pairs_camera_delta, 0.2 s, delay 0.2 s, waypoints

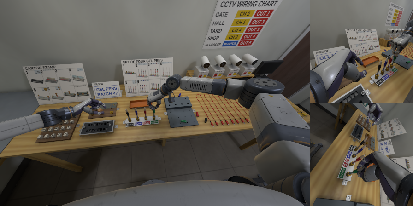R -4 30 665, 1 66 75, -100 -4 4, 0, tips 14 39 124, 24 56 126, 6 50 123, -10 42 57, -22 41 51. L -305 39 607, 72 36 59, -13 91 -40, 10, tips 15 -29 124, 15 -64 125, 7 -44 74, -10 -40 66, -21 -39 60. Base. Head -7 49. Camera 656, 0 -66 -75

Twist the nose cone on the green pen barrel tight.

R: position x=+0 y=+0 z=-1 rotation rx=+0.4 ry=+21.7 rz=+24.6 thumb thumb_x=+3 thumb_y=+16 thumb_z=-6 index index_x=-3 index_y=-12 index_z=-4 middle middle_x=+0 middle_y=-3 middle_z=-2 ring ring_x=+0 ring_y=+0 ring_z=+0 little little_x=+0 little_y=+1 little_z=-1 | L: position x=+0 y=+0 z=+0 grip=+1 thumb thumb_x=+0 thumb_y=+0 thumb_z=+0 index index_x=+0 index_y=+0 index_z=+0 middle middle_x=+0 middle_y=+0 middle_z=-1 little little_x=+0 little_y=+0 little_z=+0 | base forward=+0 left=+0 turn_left=-0.1
